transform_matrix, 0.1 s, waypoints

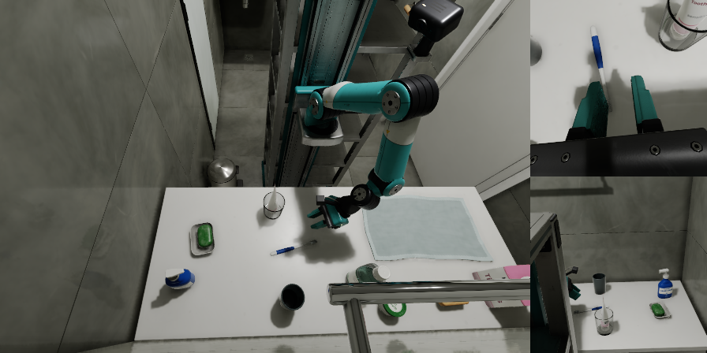R 616 -173 142, 10 -67 -74, -99 -16 1, 29. Camera 890 -394 915, -51 7 -86, 6 100 4
matrix: 0.122 -0.987 0.101 0.616 -0.728 -0.158 -0.667 -0.173 0.675 0.008 -0.738 0.142; gripper: 0.029

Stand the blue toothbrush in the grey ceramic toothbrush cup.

matrix: 0.145 -0.982 0.120 0.632 -0.732 -0.188 -0.655 -0.165 0.666 0.007 -0.746 0.118
